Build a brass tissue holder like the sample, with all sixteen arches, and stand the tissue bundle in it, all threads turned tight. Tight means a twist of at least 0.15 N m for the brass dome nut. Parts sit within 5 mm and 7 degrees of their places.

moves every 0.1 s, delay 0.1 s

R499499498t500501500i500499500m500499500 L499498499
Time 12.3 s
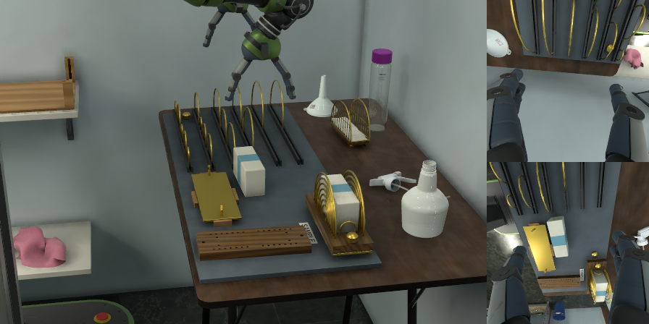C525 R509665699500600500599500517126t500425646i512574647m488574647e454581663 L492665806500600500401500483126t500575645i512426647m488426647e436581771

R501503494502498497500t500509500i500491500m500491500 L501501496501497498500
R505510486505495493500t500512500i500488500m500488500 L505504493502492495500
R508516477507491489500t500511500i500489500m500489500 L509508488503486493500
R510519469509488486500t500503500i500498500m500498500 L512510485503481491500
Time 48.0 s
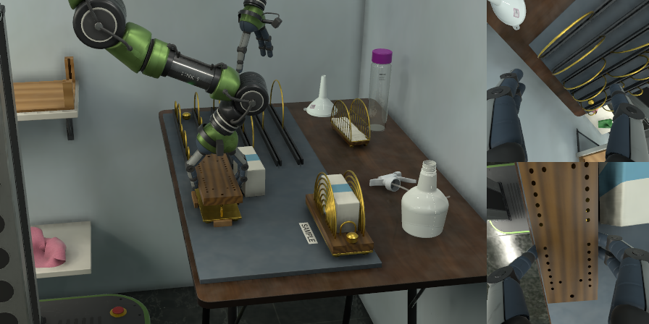C525 R484702658498598519598498517079t500451645i512547646m488547646e427604642 L506673790503600502448503415126t500575645i512426647m488426647e438590771

R499499500
hold
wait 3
R499501499
R499504499501501500500
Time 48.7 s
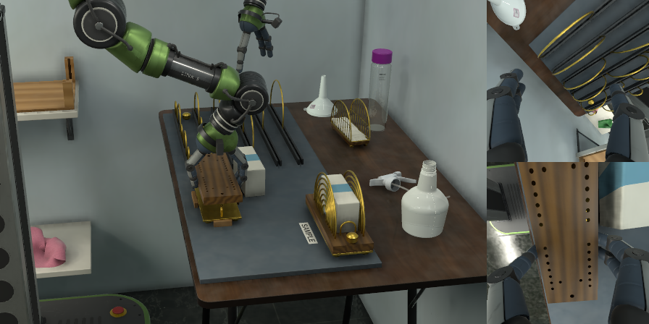C525 R484702659498598519598498517079t500451645i512547646m488547646e427604642 L506673790503600502448503415126t500575645i512426647m488426647e438590771

R499506499
R499506499
R499506499501500500500
R499506499
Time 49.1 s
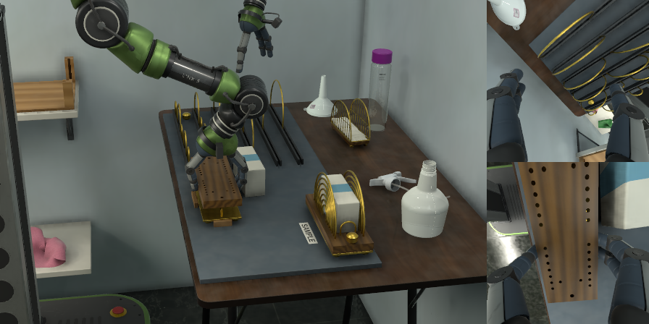C525 R484704658498598520599498516079t500451645i512547646m488547646e429604642 L506673790503600502448504415126t500575645i512426647m488426647e438590771

R499506500
R499506500
R499506500
R499507500
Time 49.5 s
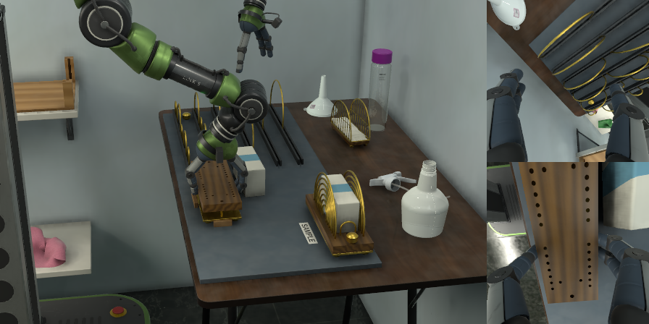C525 R484706658498598520599498517079t500451645i512547646m488547646e430604642 L506673790503600502448504415126t500575645i512426647m488426647e438590771

R499507500
R499507500i500480497
R499507500
R499499500
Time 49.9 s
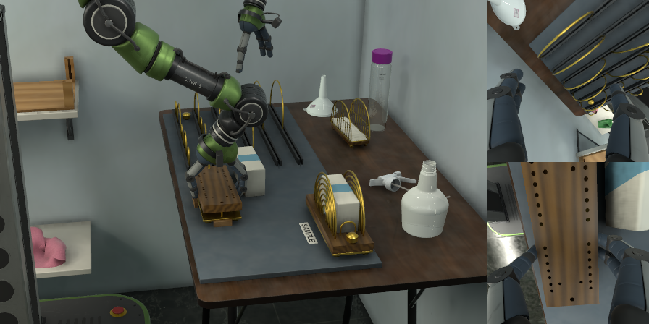C525 R484709658499598520599498517079t500451645i512547646m488547646e432603642 L506673790503600502448504415126t500575645i512426647m488426647e438590771

hold
hold
hold
hold
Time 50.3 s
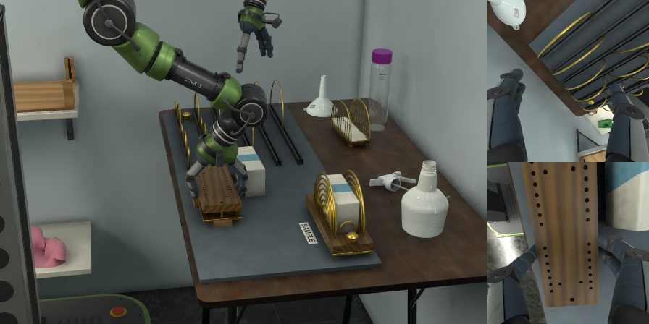C525 R484708658498598520599498517079t500451645i512547646m488547646e432603642 L506674790503600502448503415126t500575645i512426647m488426647e438590771

hold
hold
R499499500501500500500
R499501499502500501500
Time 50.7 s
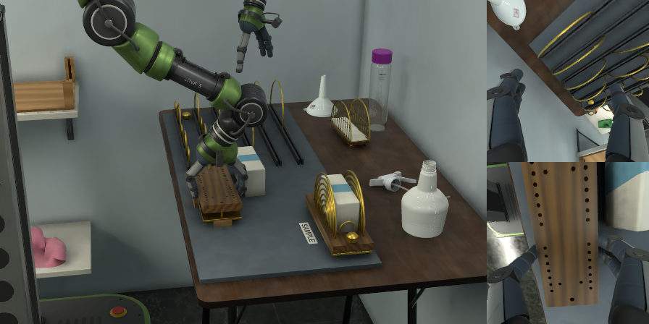C525 R484708658499598520599498517079t500451645i512547646m488547646e432603642 L506673790503600502448504415126t500575645i512426647m488426647e438590771

R499502499503500501500
R499502499503500501500
R499503500503500500500
R499504499503500501500
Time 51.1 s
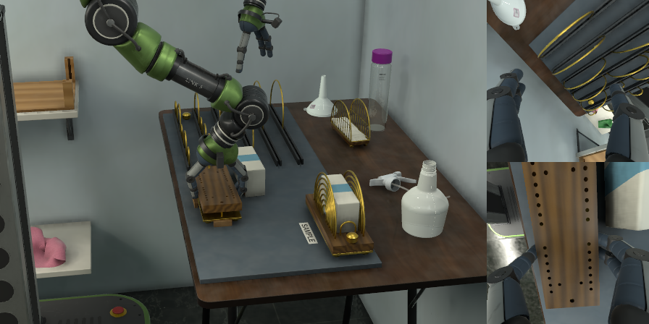C525 R484709658498597523599499517079t500451645i512547646m488547646e433603642 L506673790503600502448503415126t500575645i512426647m488426647e438590771

R499505499503500501500
R499499499500500500500
R499498500500500500500
hold
